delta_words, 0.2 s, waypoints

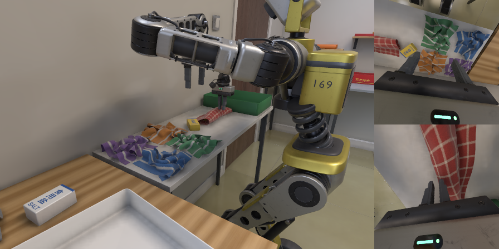R 191 352 1195, 0 100 0, -81 0 58, 13. L 31 161 868, 0 100 0, -58 0 -82, 79. Base. Camera 413, 0 35 94, 100 -1 0

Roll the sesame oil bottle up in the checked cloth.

R left 3 down 6 away 3 tipaway 0 L right 0
